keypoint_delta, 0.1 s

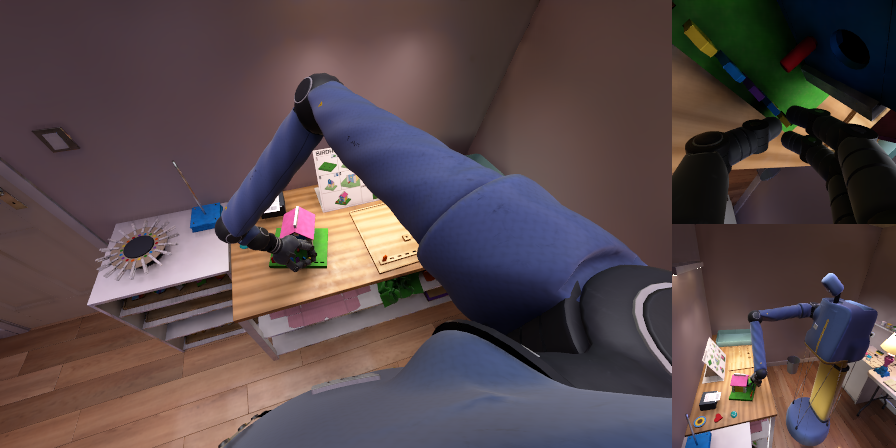R -109 847 522, 54 81 21, 52 -52 68, 1, tips 0 -14 176, 15 12 178, -15 8 176. Base. Head -22 50. Camera 912, 0 77 64, 100 0 0

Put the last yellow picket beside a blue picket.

R500500500494506492506494508t500494500i500505500m500508501 B500500500
